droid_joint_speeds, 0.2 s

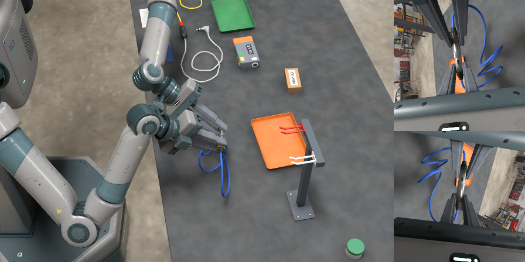R joints 35 28 -19 124 31 -94 -68, 683 -220 167, 72 20 -66, 64 16 75, 18. L joints 88 6 -102 103 29 -73 -156, 686 -152 150, 76 -28 -58, -64 -16 -75, 18. Torso joints 684. Camera 691 -1179 1429, -4 62 -78, 100 2 -4

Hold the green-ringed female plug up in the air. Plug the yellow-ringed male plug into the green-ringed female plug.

[-0.01, 0.04, 0.03, -0.01, 0.05, 0.02, -0.02, 1.00, 0.00, 0.00, 0.00, 0.00, 0.00, 0.00, 0.00, 1.00, 0.000]
